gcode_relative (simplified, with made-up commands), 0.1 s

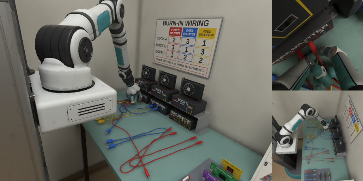R 604 370 823, 48 0 -87, -87 0 -48, 39, tips 0 28 100, 9 -2 146, 16 22 108, -16 22 108, -11 -3 146. Base. Camera -40 -470 1305, 55 75 -36, 82 -58 6

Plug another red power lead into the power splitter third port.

G91 G1 X0.0 Y0.0 Z0.0 A0.0 B0.0 C0.0 S38.3
M100 (index) 1.0 -0.4 -0.8
M100 (little) -3.0 -1.0 -1.0
M100 (base) 0.3 0.0 0.0
